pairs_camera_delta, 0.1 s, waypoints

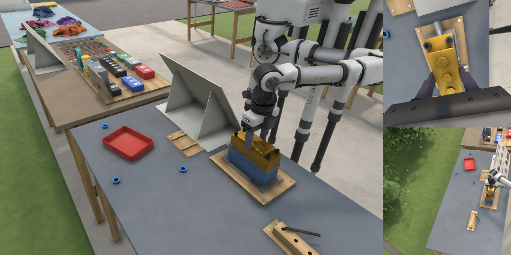R 205 47 813, 0 81 58, 82 -34 47, 56. Base. Camera 639, 0 -82 -58

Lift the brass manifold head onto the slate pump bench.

position x=+0 y=-2 z=-3 rotation rx=+0.0 ry=-0.4 rz=-0.1 grip=-10 | base forward=+0 left=+0 turn_left=+0.0
